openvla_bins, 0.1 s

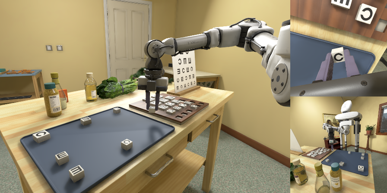R 30 42 638, -2 96 29, 98 8 -20, 24. Base. Camera 288, 1 -96 -29

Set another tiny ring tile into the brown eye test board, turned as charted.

149 127 134 128 145 133 0 128 128 128
